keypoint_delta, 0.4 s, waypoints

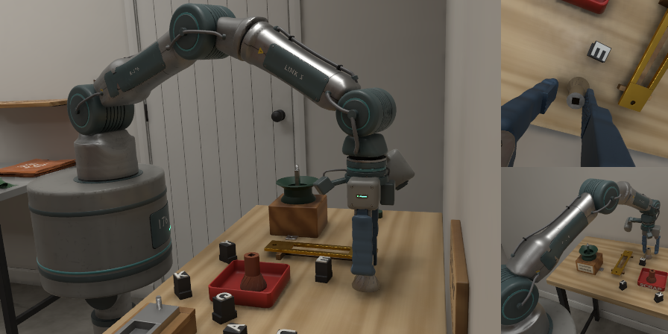R 177 331 797, -1 100 0, 33 1 94, 44. Camera 1255, -1 20 98, 100 6 0

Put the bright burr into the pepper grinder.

R500499500515501542486500458
